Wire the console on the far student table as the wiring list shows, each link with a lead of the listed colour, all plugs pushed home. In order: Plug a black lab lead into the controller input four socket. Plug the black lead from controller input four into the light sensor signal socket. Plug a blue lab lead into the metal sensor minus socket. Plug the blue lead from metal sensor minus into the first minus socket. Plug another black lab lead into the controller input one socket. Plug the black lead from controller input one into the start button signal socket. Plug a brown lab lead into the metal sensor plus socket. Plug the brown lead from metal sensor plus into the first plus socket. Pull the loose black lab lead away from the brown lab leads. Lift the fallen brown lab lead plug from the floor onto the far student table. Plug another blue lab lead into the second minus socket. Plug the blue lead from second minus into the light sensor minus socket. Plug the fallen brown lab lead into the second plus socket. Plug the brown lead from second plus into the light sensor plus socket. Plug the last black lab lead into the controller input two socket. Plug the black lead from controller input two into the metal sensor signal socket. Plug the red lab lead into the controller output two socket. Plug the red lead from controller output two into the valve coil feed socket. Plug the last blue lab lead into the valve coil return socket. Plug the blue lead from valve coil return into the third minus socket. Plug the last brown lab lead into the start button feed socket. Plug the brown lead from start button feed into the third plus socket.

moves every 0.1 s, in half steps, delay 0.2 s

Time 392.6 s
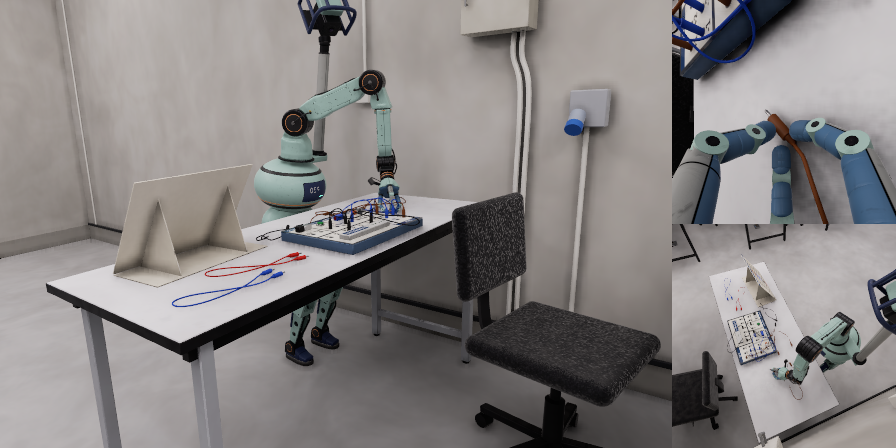C514 R555606735502567426497574567015t500483647i514506646m486505646e540479780

R500500500i489499494m511499494
Ri489501495
Rm511500495
hold
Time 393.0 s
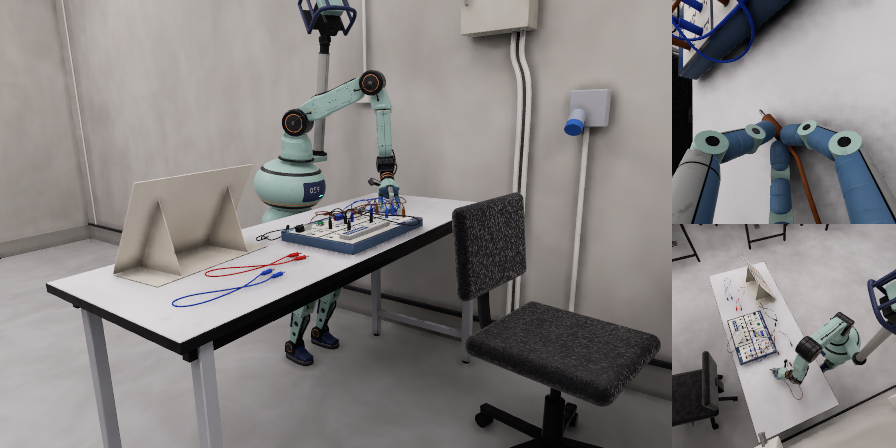C514 R555607734502567426497574567007t500482647i509500642m492500643e540479780

hold
hold
R500496500
R500490500
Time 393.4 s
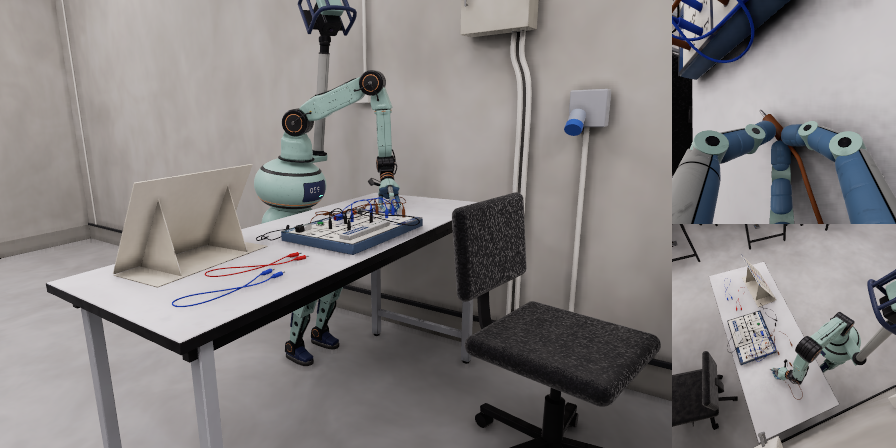C514 R555607734502567426497574567007t500483647i508502643m492501643e540479780

R500484500
R501472498500502500500
R502446492496510503500
R501422485495518506500
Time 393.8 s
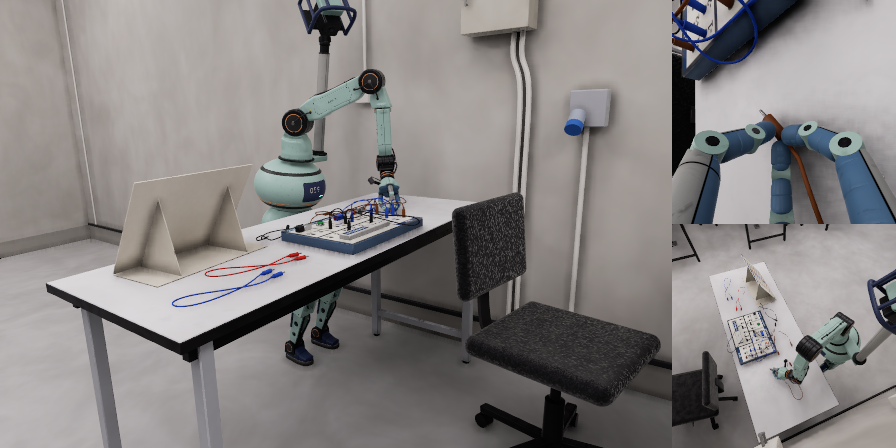C514 R555605734502567426497574567007t500483647i508502643m492501643e539477780

R502410479497532510500
R504408475502544510500
R504412466511552506500
R504418454521556500500
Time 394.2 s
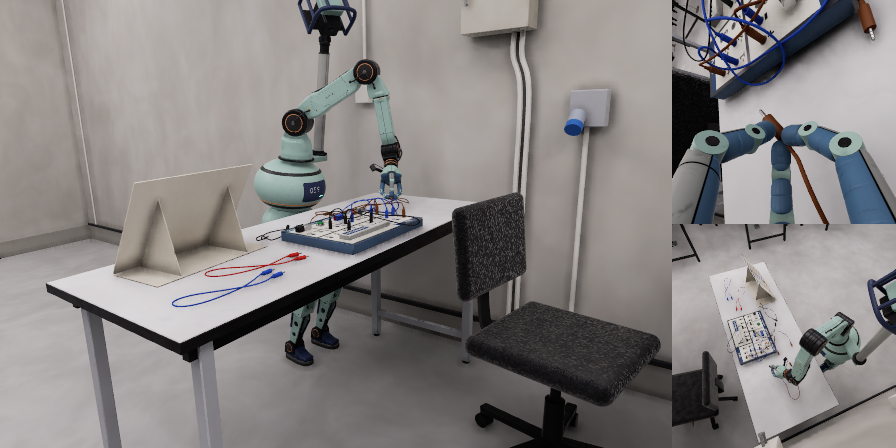C514 R554592732493565425502576565007t500483647i508502643m492501643e533467781

R503432443528556494500
R501450433532552490500
R500468423535550485500
R500480419540546480500
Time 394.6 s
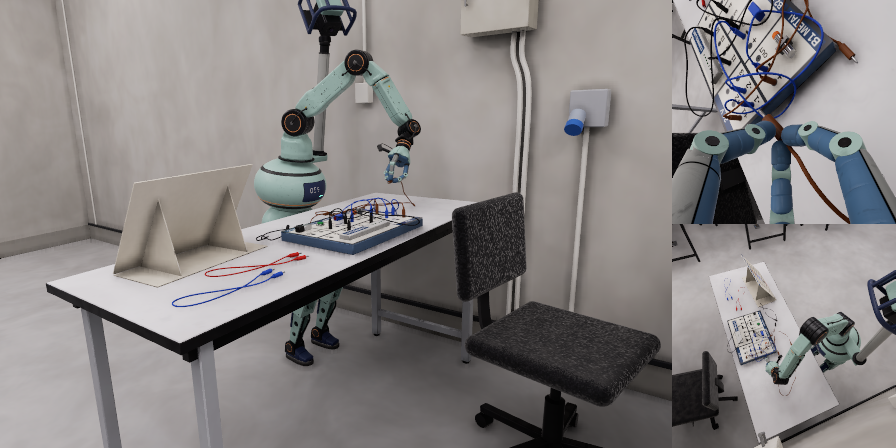C514 R554574724465573441527568568007t500483647i508502643m492501643e525459775

R495490418543542475500
R494496418543536470500
R494498418541530465500
R493500419540526458500
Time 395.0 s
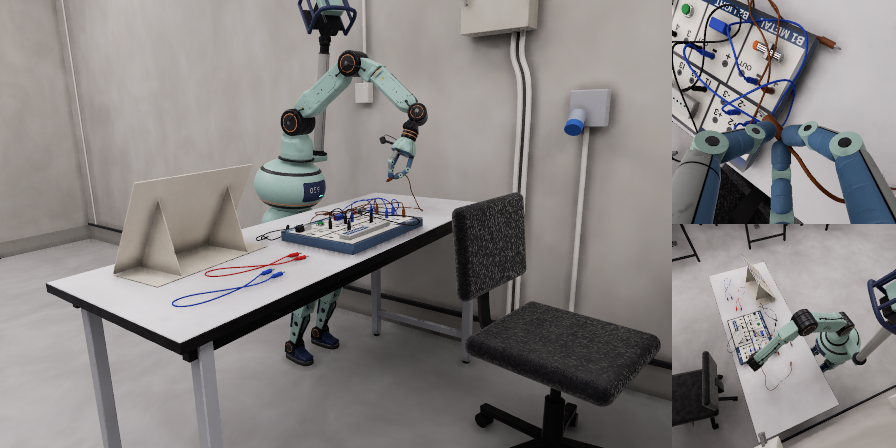C514 R553567707462591484562538568007t500483647i508502643m492501643e519462759

R492502421539522452500
R490504420534518448500
R491508423529514445500
R491512423526512441500
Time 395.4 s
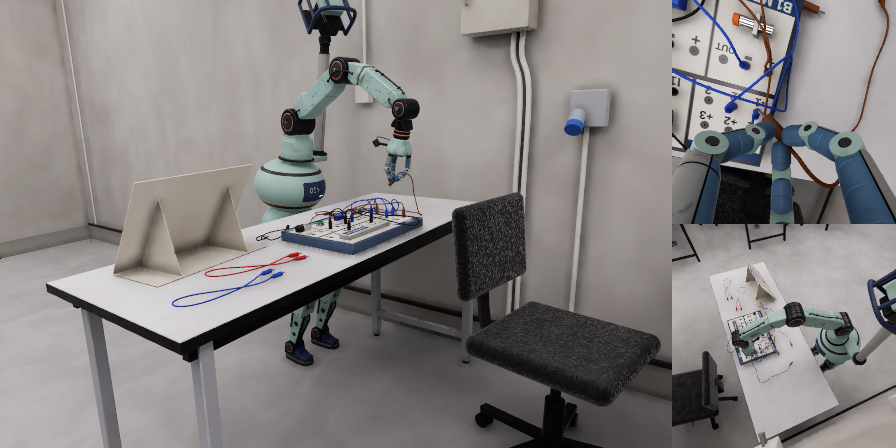C514 R553567690491598518580496560007t500483647i508502643m492502643e509470741

R493522428520510440500
R491534435516510440500
R493556453512508456500
R496574473507504474500
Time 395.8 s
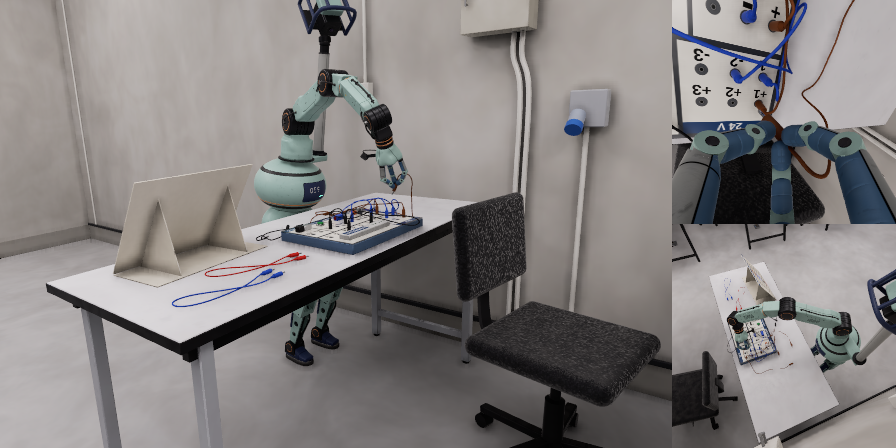C514 R552569674533588534574453549007t500483647i508502643m492502643e497483726

R500574491504502488500
R500560500
R501534503
hold
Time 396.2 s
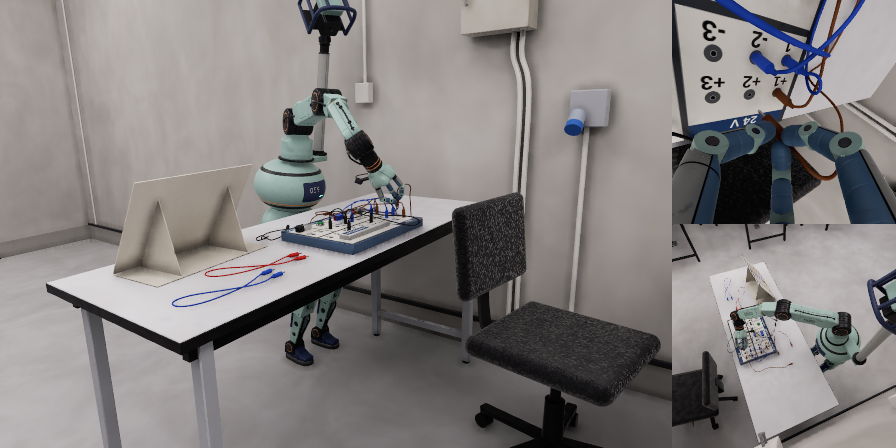C514 R552580667553576538562435543007t500483647i508502643m492502643e492500718

hold
hold
R498504499504500493500
R498508499507500488500
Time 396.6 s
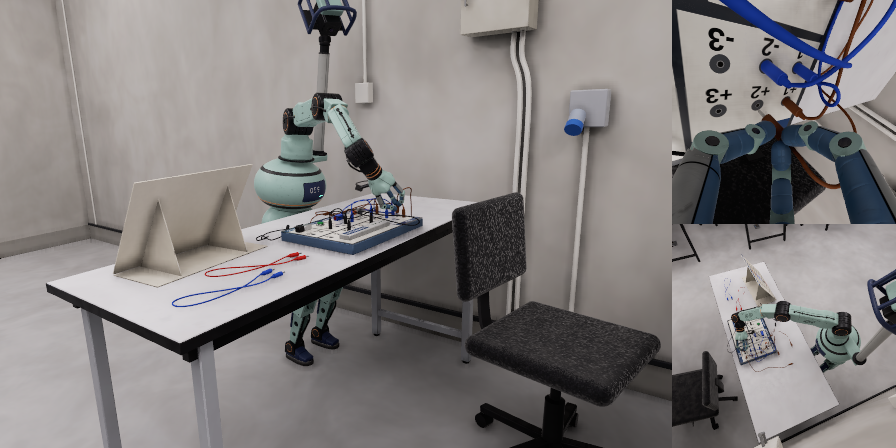C514 R552586667553576538562434543007t500483647i508502643m492502643e492503718

R496510498508500484500
R498508499507500486500
R498508499505500491500
R500506500
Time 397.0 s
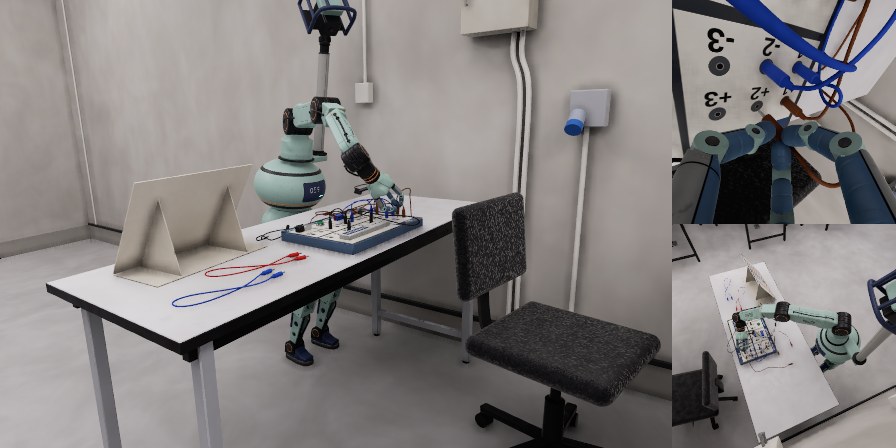C514 R552587667559570541557428540007t500483647i508502643m492502643e490507716

R499506502
R499508502
R500508500
R501506498
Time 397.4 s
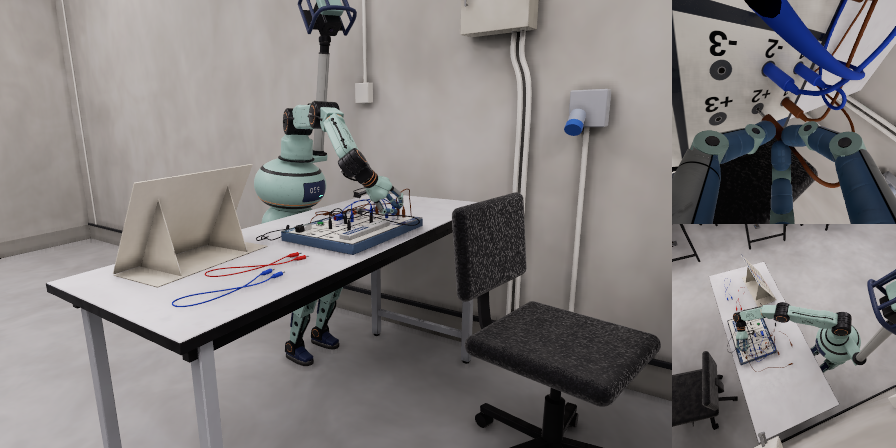C514 R551588667562567542554425539007t500483647i508502643m492502643e489510715

R500504500
hold
hold
hold
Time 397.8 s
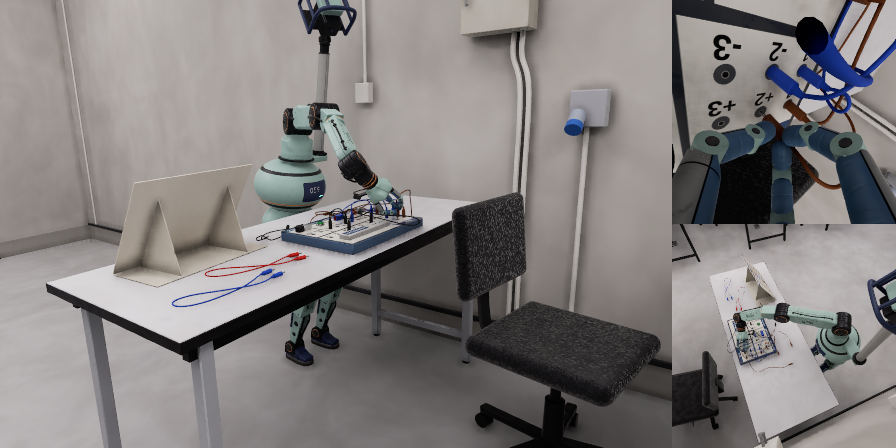C514 R551590667562567542554425539007t500483647i508503643m492502643e489511715

R498506499
R498510499499500502500
R498512499494500511500
R500512500488500519500
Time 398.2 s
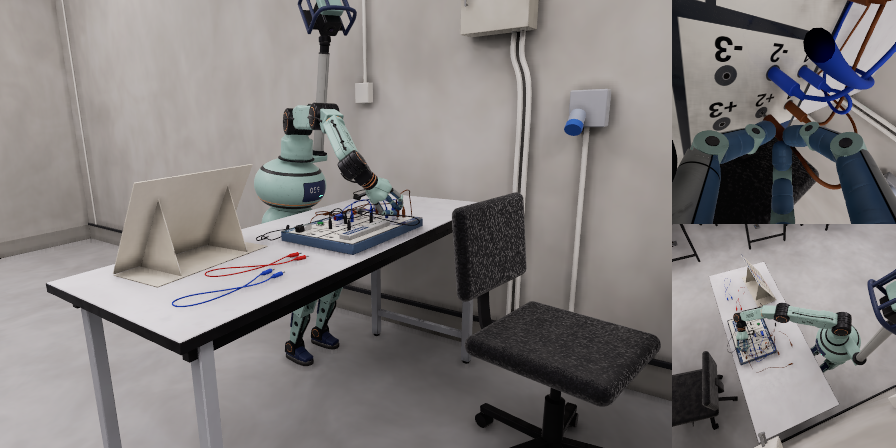C514 R551590667562567542554425539007t500483647i508503643m492503643e489512715

R500512500490500515500
R498518499
R498520499498500504500
R500522500
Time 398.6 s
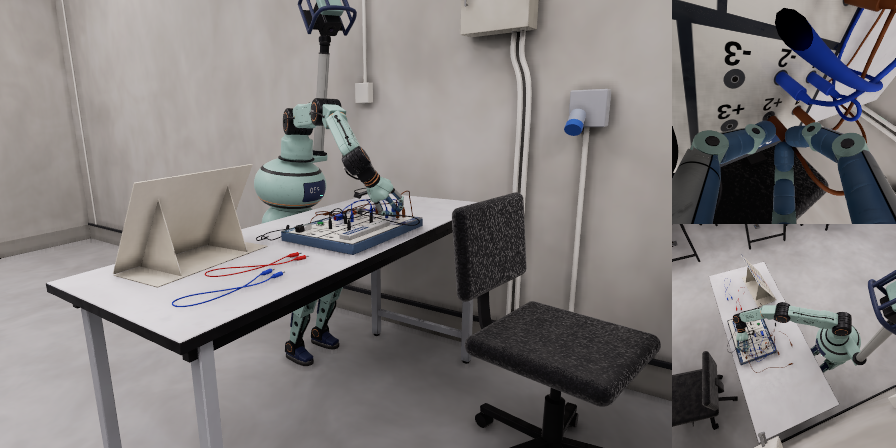C514 R551592666556574538560433543009t500483647i509506643m492505644e491508716

R502524501i489493493m511493493
R502522501
hold
Ri488494494m511493494
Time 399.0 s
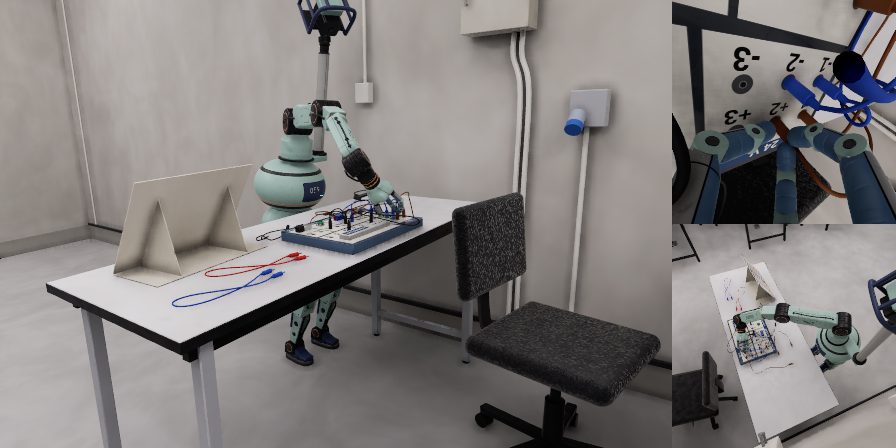C514 R551593666555574537561433543010t500482647i509507644m492507644e491509716

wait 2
R503508504i507500503m491501503
R503498504i508500504m490501504
R504494502i509500504m489501504
R502490501m492501503
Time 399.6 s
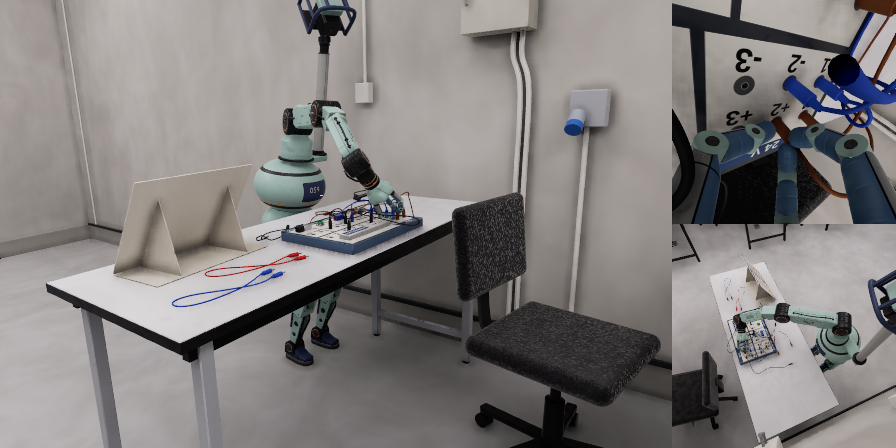C514 R550593666555574537561433543012t500482647i509508644m492508644e491509716

R500490500i500501500m499500500
R498490499m503500499
R496488498i498500499
R492482494
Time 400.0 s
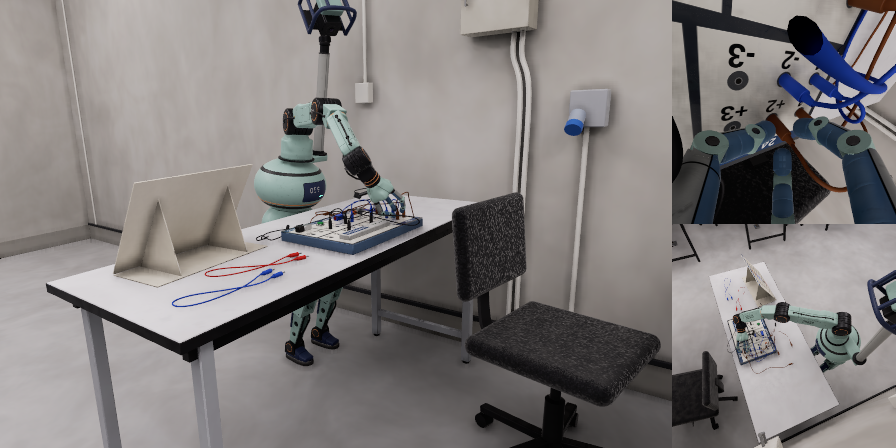C514 R551592666555575537561434543022t500482647i517508648m481509648e491507717

R482470486
R477458483i499500500
R483432493503506506500
R494412508509512514500
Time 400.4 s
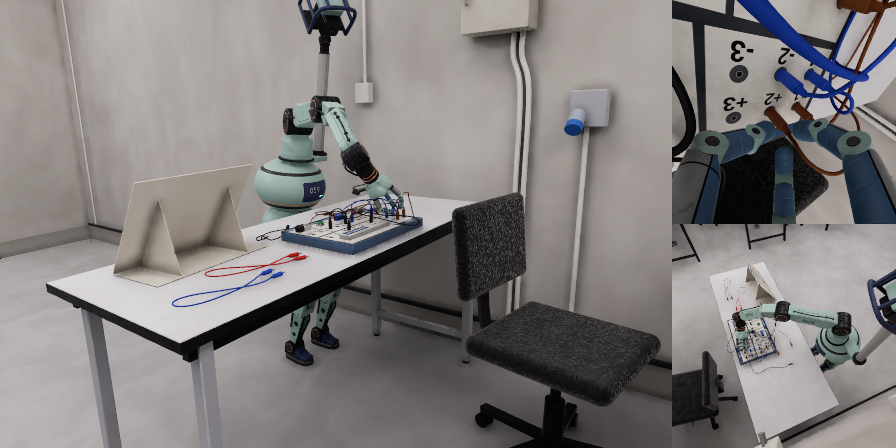C514 R549589665555575537561434543020t500482647i516509647m485509647e490505716

R498418538517518527500
R497444566528524537500
R493470582531526544500
R492486588532526546500
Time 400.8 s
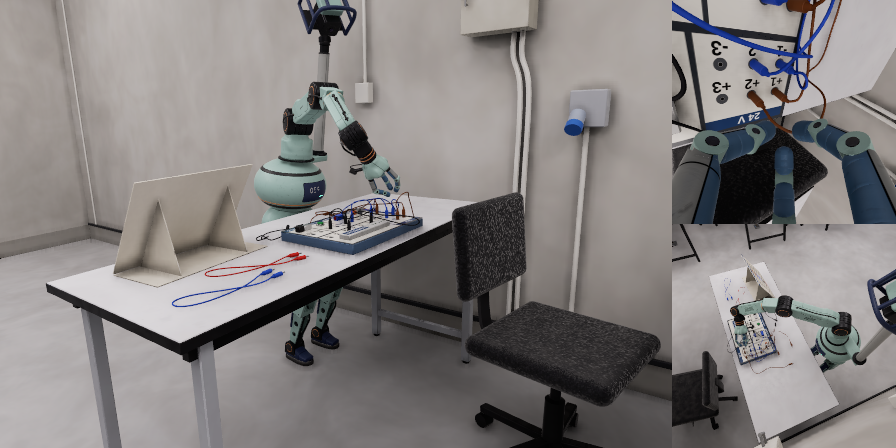C514 R546571667550578538571438533019t500482647i515509647m485509647e490490720

R492496593531524548500
R493500596528522551500
R494500598522522552500
R494500598519522555500
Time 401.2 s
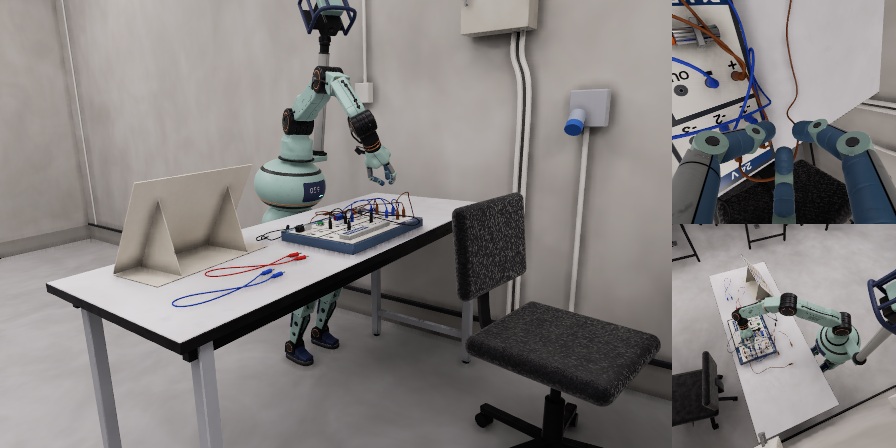C514 R544567683535581547590457508019t500482647i515509647m485509647e494477727

R493502600515520558500
R492502602512520558500
R493502603506518557500
R493504605501514559500
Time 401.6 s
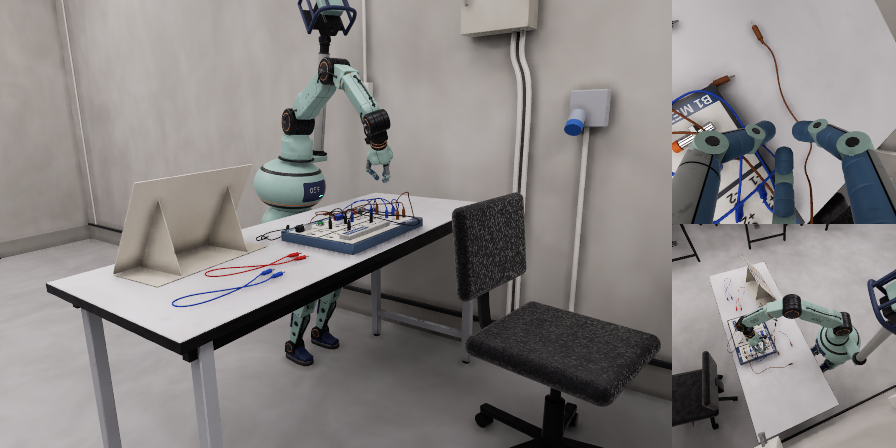C514 R542567708508582556599500485019t500482647i515509647m485509647e501469736

R493512605498510560500
R493522600492510562500
R491544586489508560500
R490564567485508558500
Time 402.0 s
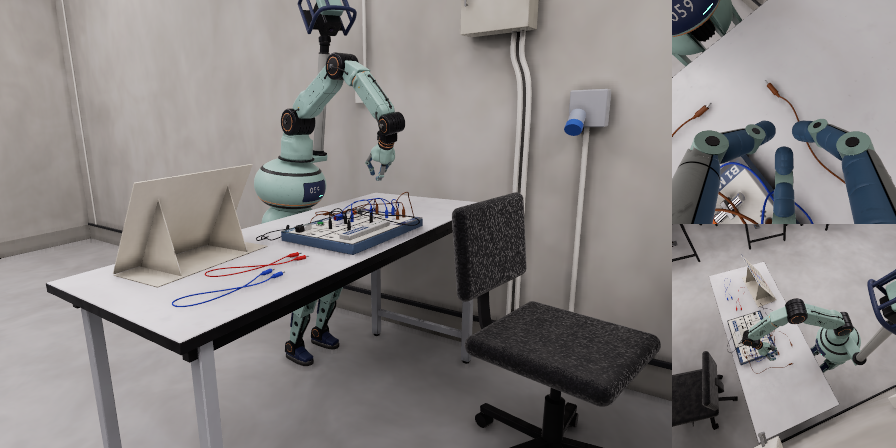C514 R540568730480579558587541473019t500482647i515509647m485509647e509465745

R489582542479510552500
R491590522477510544500
R491580513486506527500
R491562509495502509500
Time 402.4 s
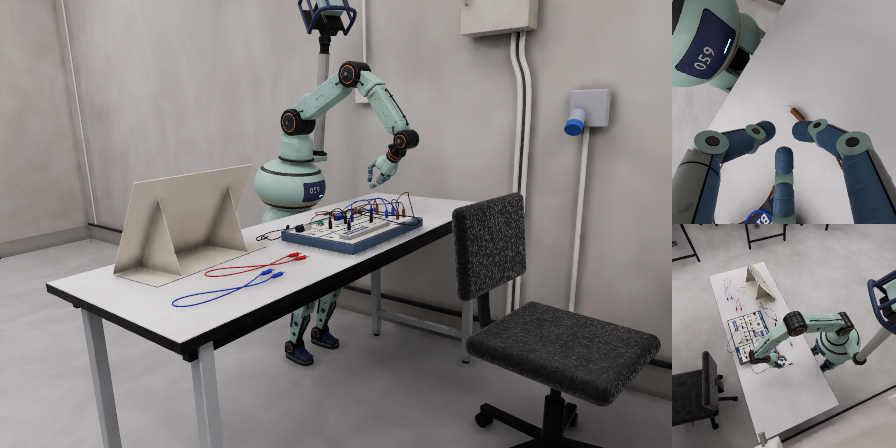C514 R537581745452570552560570461019t500482647i515509647m485509647e522475750

R494534503
hold
R500502500
hold
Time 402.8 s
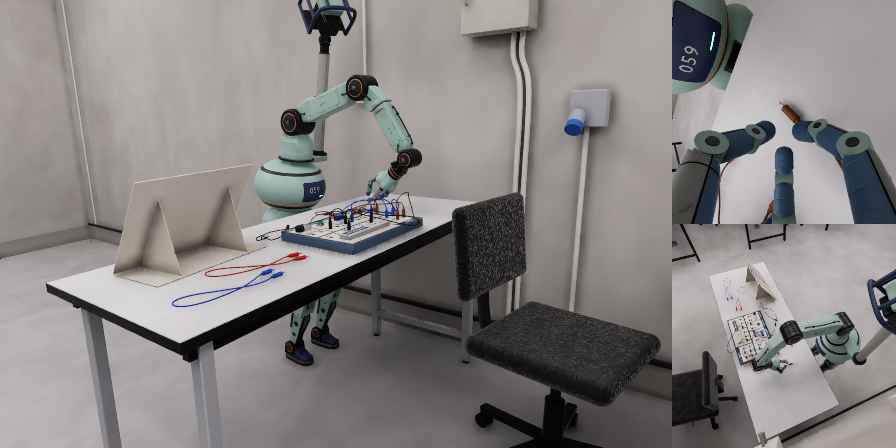C514 R535595747445567550550574455019t500482647i515509647m485509647e527486749

R497504501
R484524514
R468546526500498500500
R472546524
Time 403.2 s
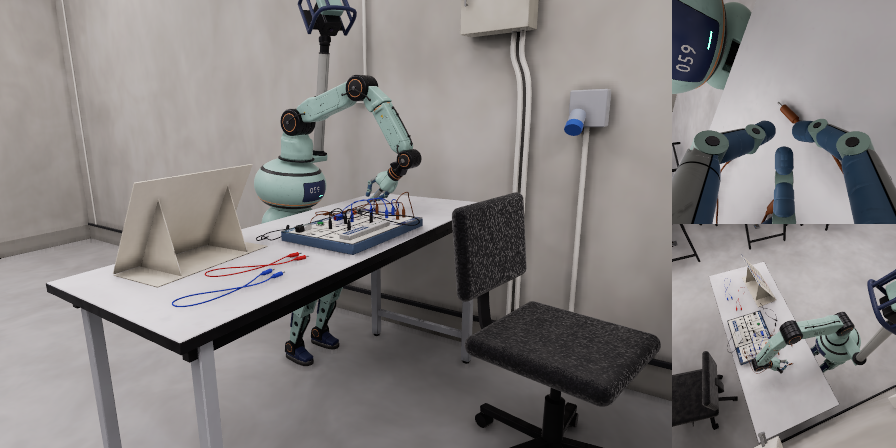C514 R535596747445567550550574455019t500482647i515509647m485509647e527486749

R487536511
R495526504
R499520502
R500510500
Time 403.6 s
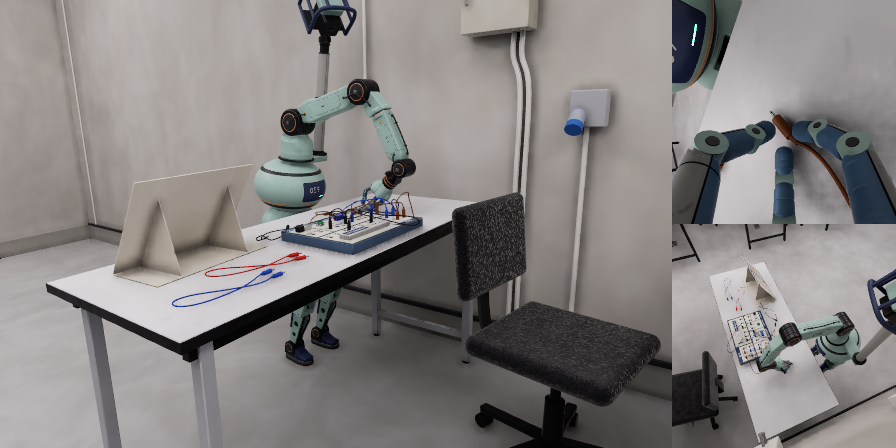C514 R530605751444567549550574456019t500482647i515509647m485509647e528489748

hold
Ri500504501
Rm500504501
Ri489497498m510497499
Ri482492489m518492489
Ri484493490m517493490
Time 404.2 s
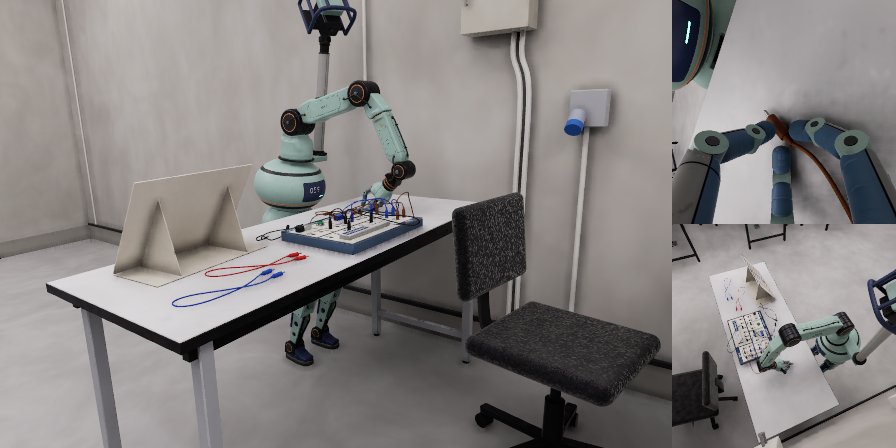C514 R530606751445567549550574456017t500482647i515506646m485506646e528491748

Ri488495492
Ri490500495m510500495
Rm510501496
hold
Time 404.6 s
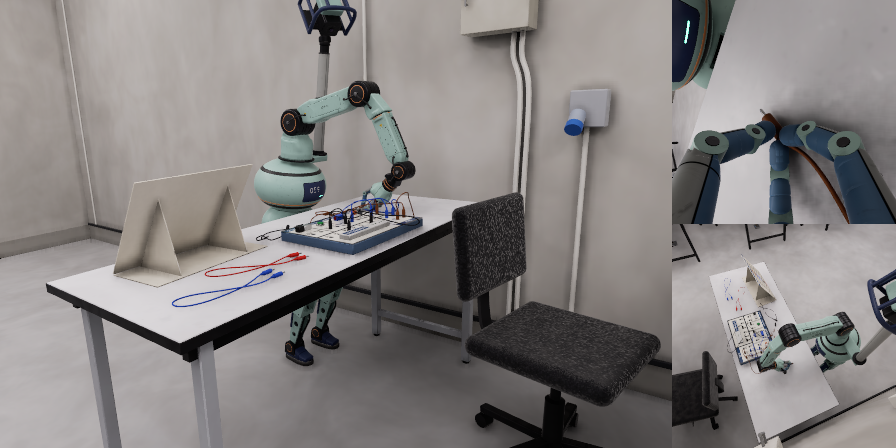C514 R530607751445567549550574456006t500482647i508500642m492500642e528491748

hold
Ri490499495m509500496
hold
hold
R500496500
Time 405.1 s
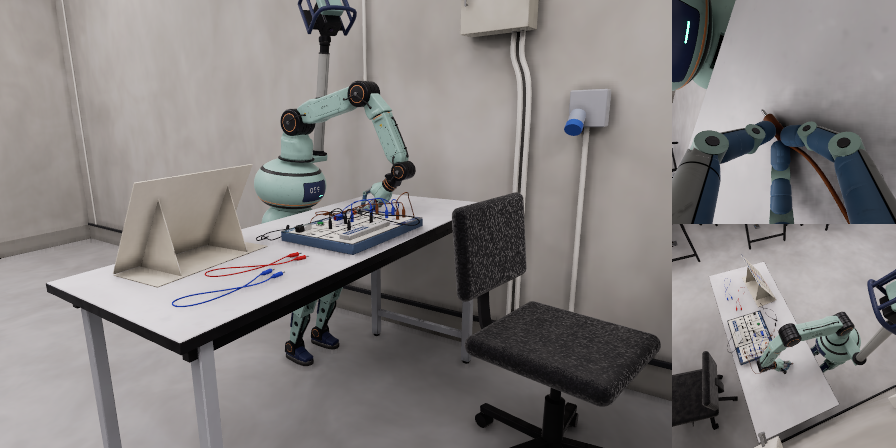C514 R530607751445567549550574456006t500483647i508501643m492501643e529491748

R500492500
R500484500
R501472498499500502500
R500446491490506506500
R499424486480512512500
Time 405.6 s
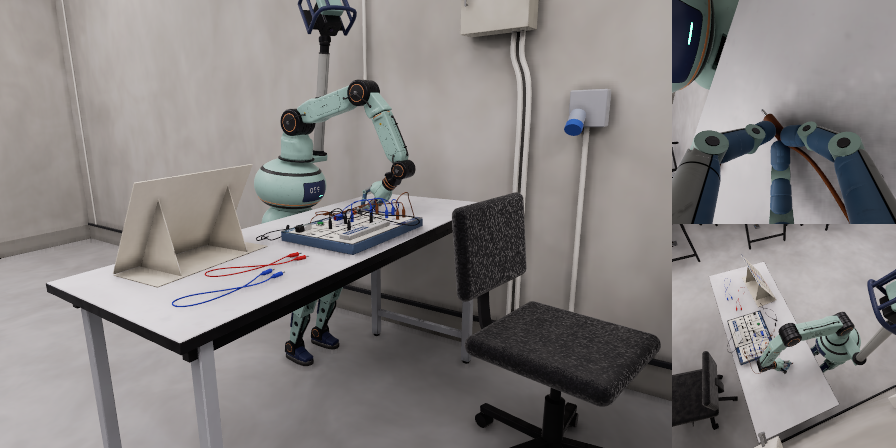C514 R530605751445567549550574456006t500483647i508501643m492501643e528490748

R498414483466518518500
R498412483457524522500
R497414476452530522500
R497422467454532519500
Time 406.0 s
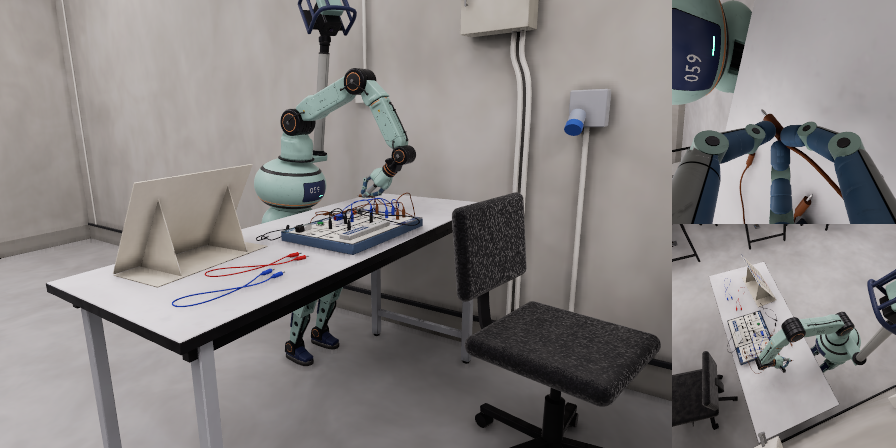C514 R529590748443570544540570441006t500483647i508501643m492501643e525477752

R495434454453534516500
R492448446453536516500
R492464437456538515500
R492476433459538514500
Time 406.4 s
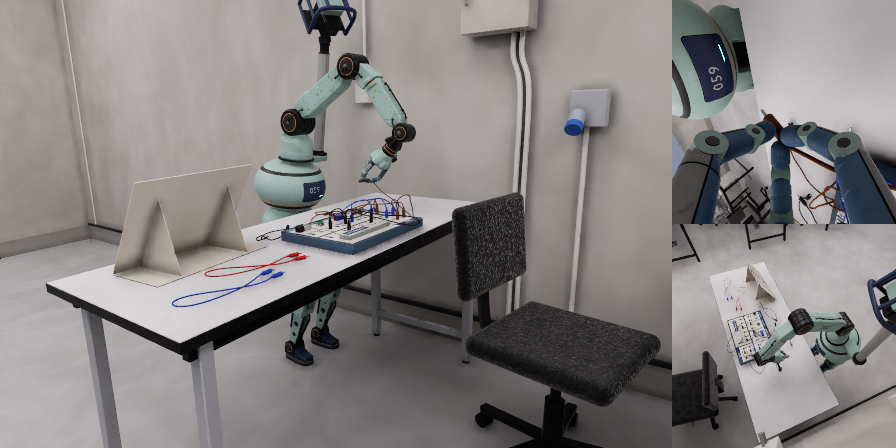C514 R528573741442575532513548413006t500483647i508501643m492501643e518463757

R492488430459540514500
R491496427459540514500
R491500427457540513500
R490500429457540513500
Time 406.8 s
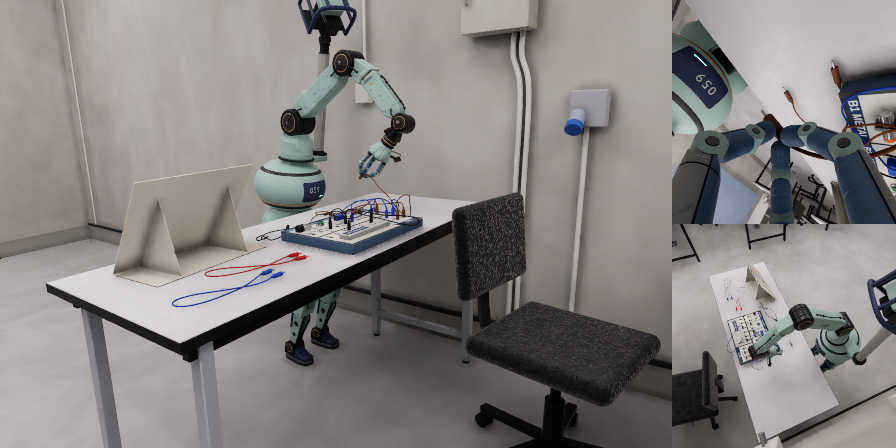C514 R526567726442577525481517403006t500483647i508501643m492501643e514462754

R491500427457540513500
R491500427457540513500
R491500427456540511500
R490502429456538511500
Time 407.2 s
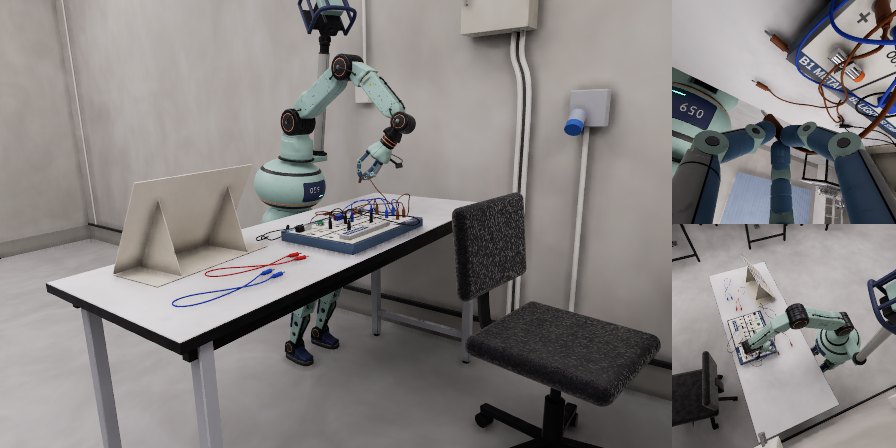C514 R524567710441578519452484414006t500483647i508501643m492501643e513466748

R490502429454538510500
R492502430454538510500
R492504430455538508500
R492508430455538508500
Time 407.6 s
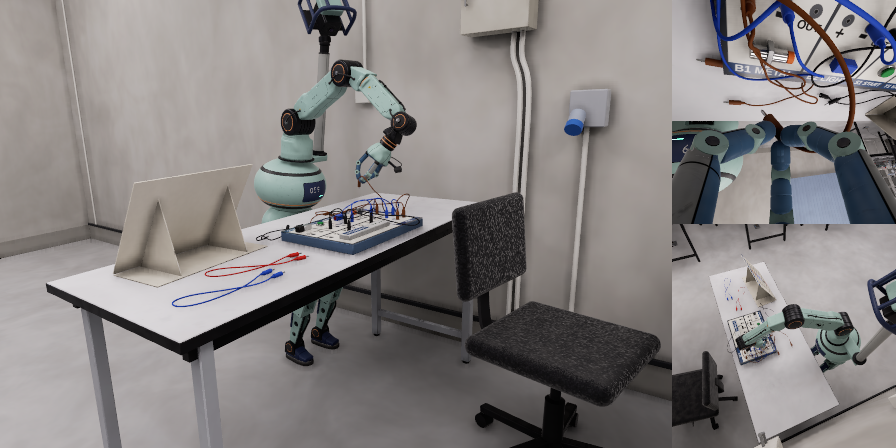C514 R522567694439578512432455442006t500483647i508501643m492501643e513472742

R492518430453538507500
R492532437456536506500
R494554456470524505500
R497572476485510503500
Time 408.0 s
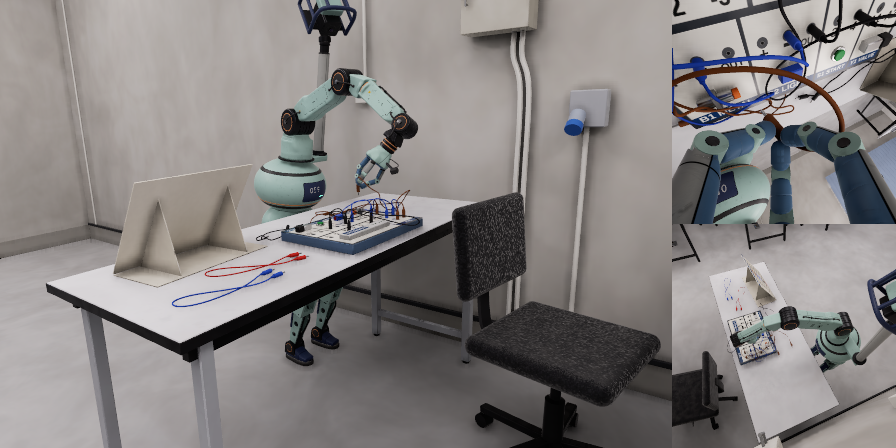C514 R520569679436577505424438483006t500483647i508501643m492501643e512481737

R498570490495504502500
R499554497
R500528500
R500510500
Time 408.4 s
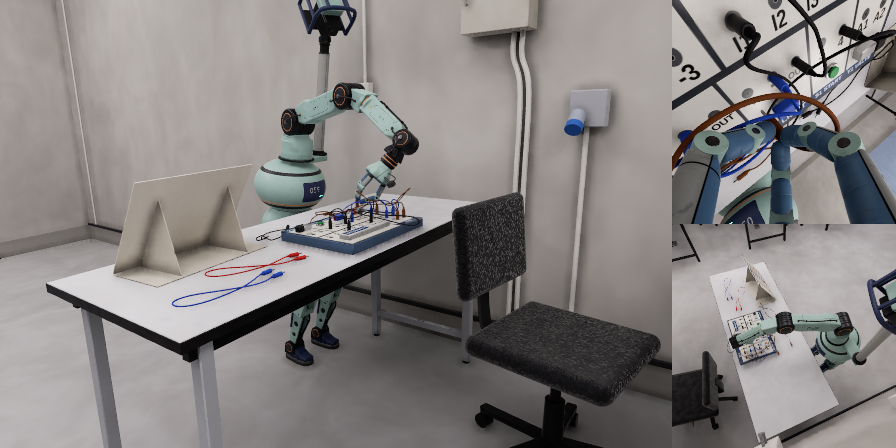C514 R519581672434575502425434502006t500483647i508501643m492501643e514495732

hold
hold
R504506502499500502500
R506512501
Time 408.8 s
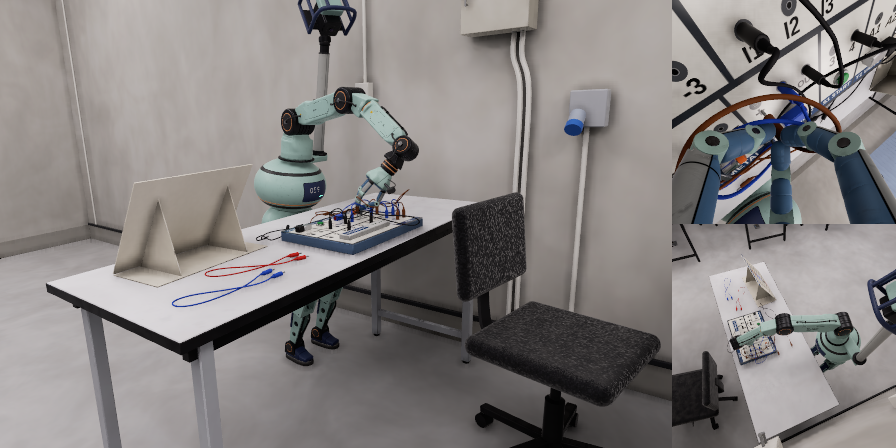C514 R519586672434575502425434502006t500483647i508501643m492501643e514497731

R504512500499500502500
R503508499
R500506500
R500508500
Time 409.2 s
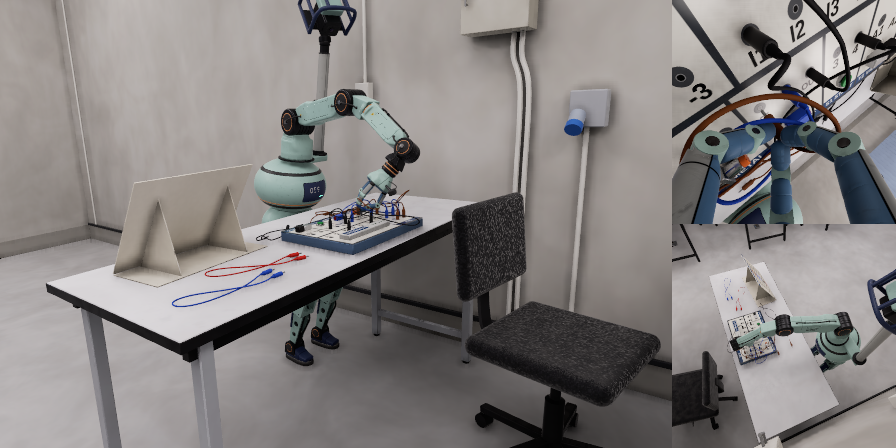C514 R519588672434575502425434502006t500483647i508501643m492501643e515500731

R500508500
R500506500
hold
hold
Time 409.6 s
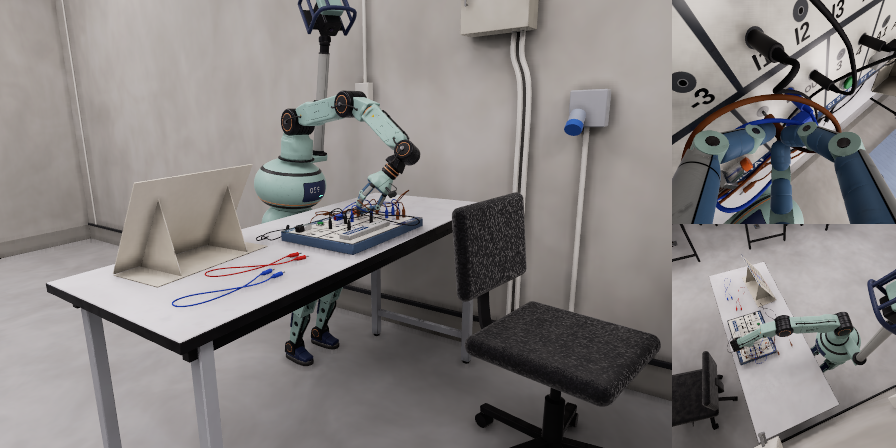C514 R519589672433575501425433502006t500483647i508501643m492501643e515501731

hold
R500506500
R500510500
R500514500
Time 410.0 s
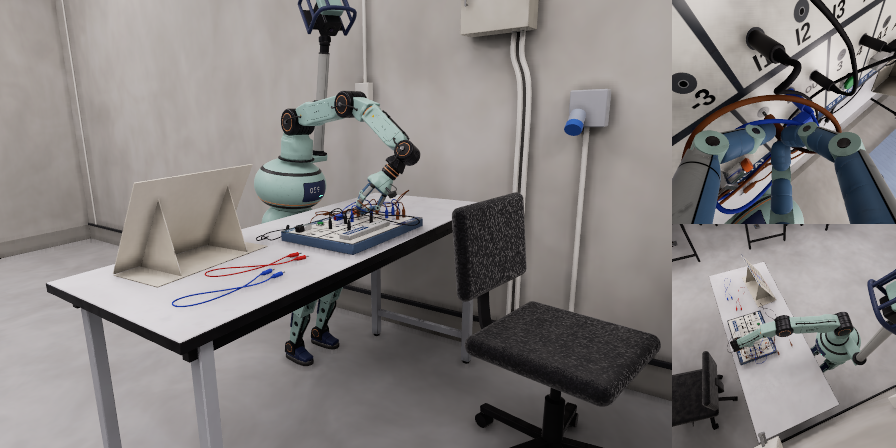C514 R519590672433575501425433502006t500483647i507502643m492502643e515501731

R500516500
R500516500
R502520501
R502522501i490495494m510496495
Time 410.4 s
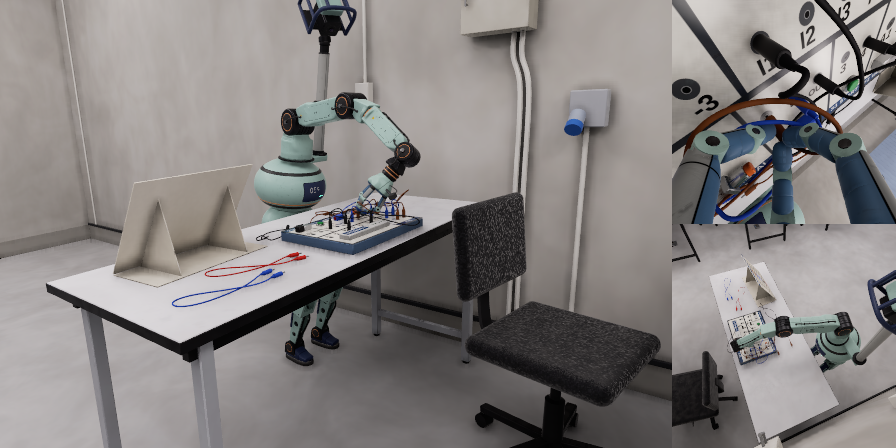C514 R520591672433575501425433503007t500483647i507503643m491504644e515502731

R500524500i490493494m510494494
R497524501i490494494m510494495
R497522501
hold
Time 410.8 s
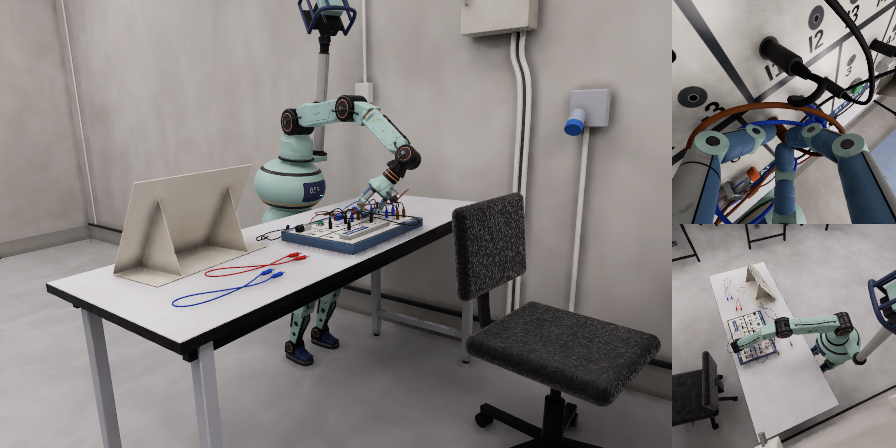C514 R520593672433574501426433503009t500483647i508506644m491506644e516505731

hold
hold
R496508500i508502503m492502503
R496498500i509502504m491502504
R496494500i510503504m489503504
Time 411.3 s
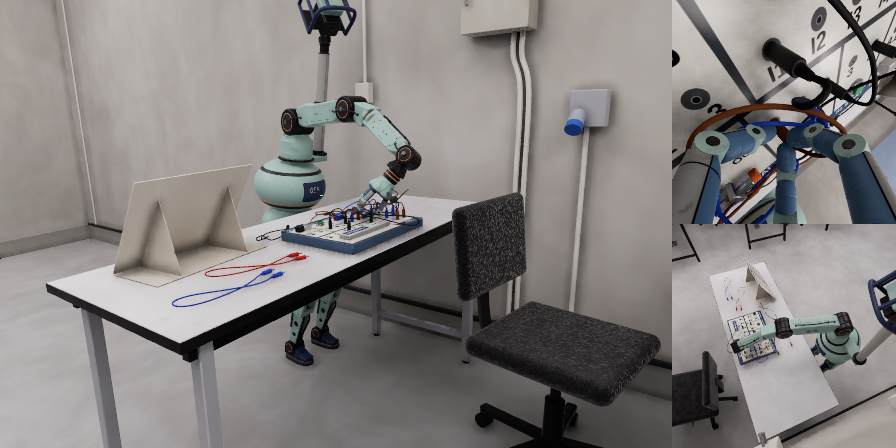C514 R520594672433574501426433503010t500483647i509507644m492507644e516506731

R498490499i508503504m494502502
R500490500i506503502m500500499
R500490500m503499499
R505486498
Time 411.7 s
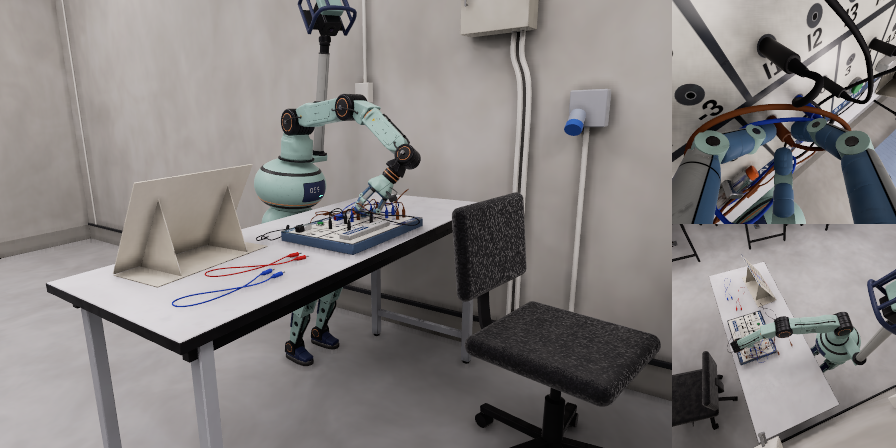C514 R520592672433575501425433502020t500483647i516507647m482509648e515504731

R512480499i503503501
R521470500
R529456497500498500500t500499499i501504500
R520432497507492499500i500505500
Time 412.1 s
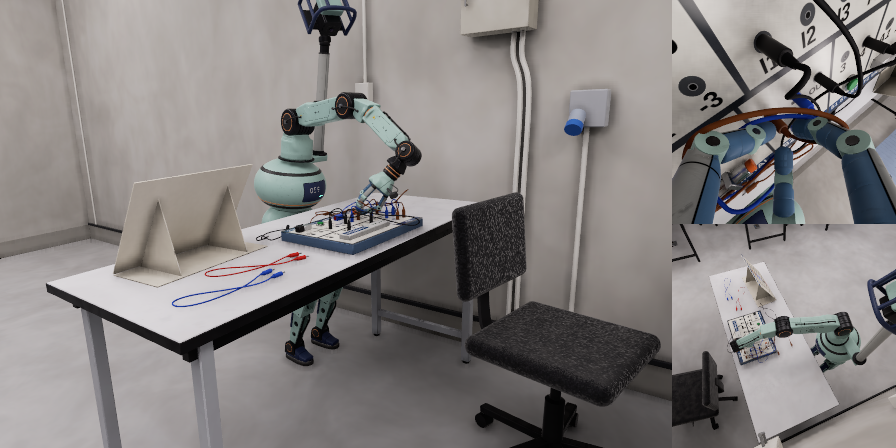C514 R521590672434575502425434502020t500483647i517507648m485508647e516502732

R503416499516486495500i500504500
R471426499532478490500t500501500i498499499
R445442494545472487500i497498499
R426464490550472486500i497497499
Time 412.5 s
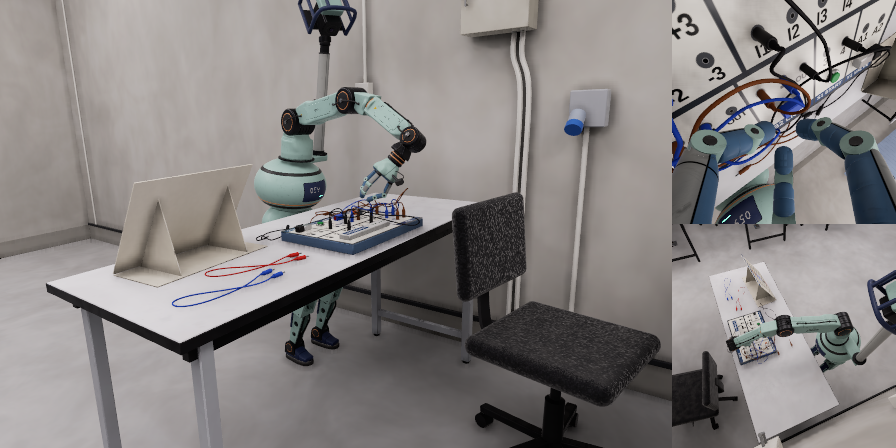C514 R525576672435576502424435494021t500482646i518511648m485508647e515495733

R417480490551472484500
R411492489550472481500
R408498490550472479500
R408500490548472473500
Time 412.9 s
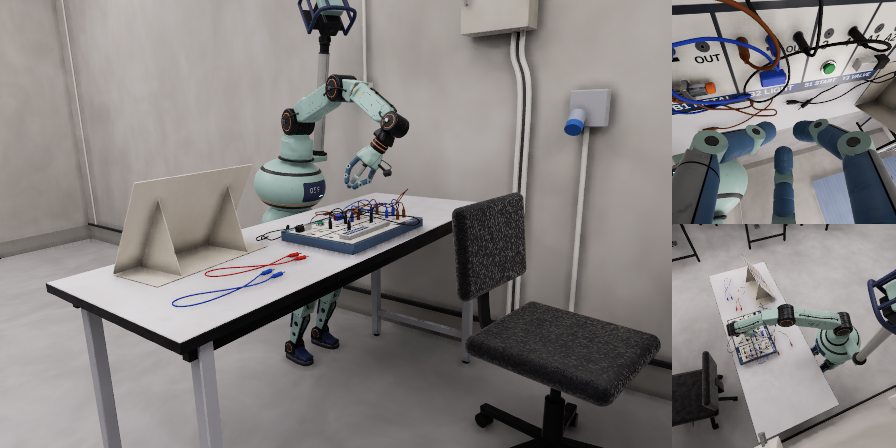C514 R510567670442580516423453457018t500483646i515509647m485508647e505485729

R408500490544472469500
R406500489541470465500
R406500489537470463500
R405500491533470459500
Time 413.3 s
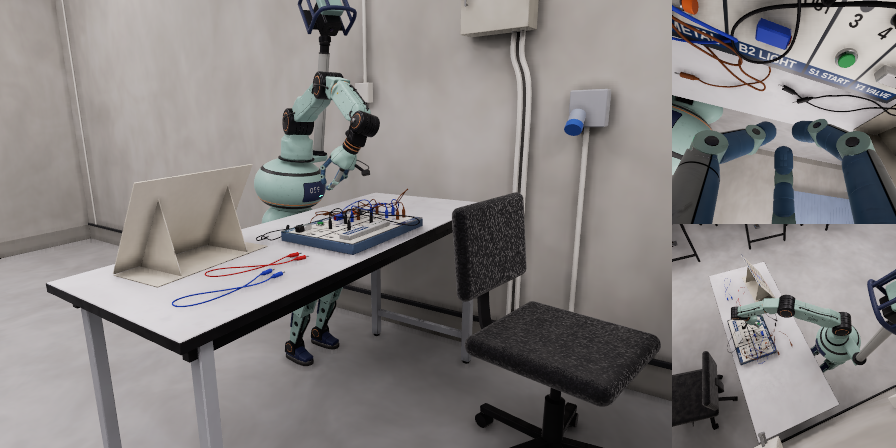C514 R490567669453582533430488430018t500483646i515509647m485508647e492483723

R405504491530470457500
R409516493526468455500
R414532496524468454500
R434550501521466455500
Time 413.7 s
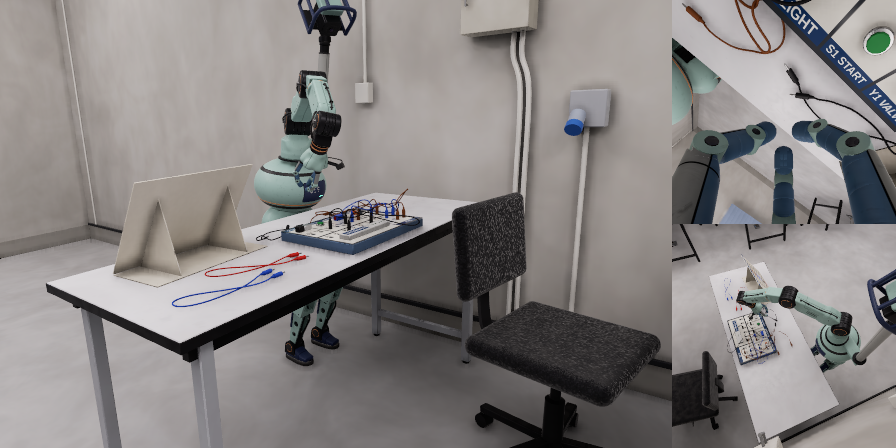C514 R470568667469584545450525417018t500483646i515509647m485508647e477483719

R455564504521464457500
R477572506519462456500
R489574508515464458500
R497570510507476474500
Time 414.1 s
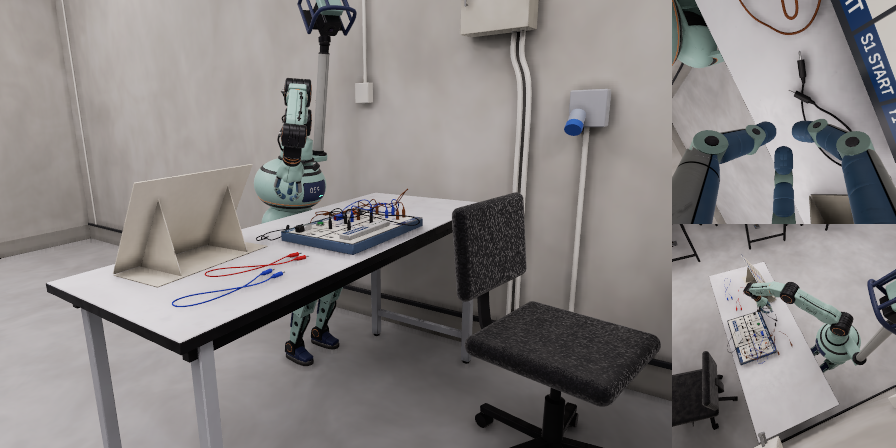C514 R456578667485584553485551415018t500483646i515509647m485508647e465491714

R500560509
R500534504
R499512502500500500500
hold
